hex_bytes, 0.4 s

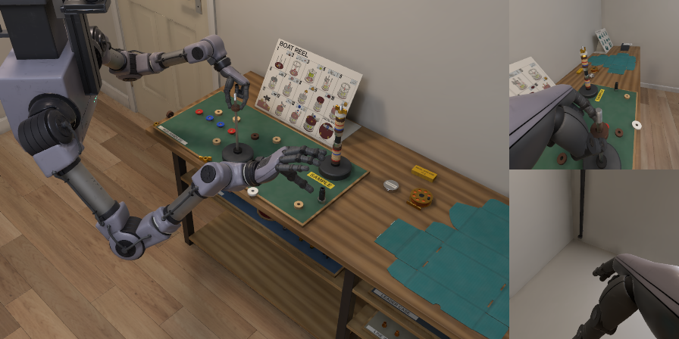R 129 874 992, 92 18 -35, 17 -98 -8, 96, tips 15 -12 123, 26 105 124, 5 106 125, -16 106 122, -40 102 103. L -80 1123 1636, -9 87 -49, -99 -6 8, 15, tips 16 -25 125, 22 -64 126, 5 -44 65, -12 -42 58, -28 -39 52. Base. Camera 1369, -1 66 75, 100 1 0

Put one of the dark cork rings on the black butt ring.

8008008008008008000008008008008008008008008008008008008008008008006347C9B39800800800FEA8037E67F580081E7FE8007F37F28028007F2800800800800800800
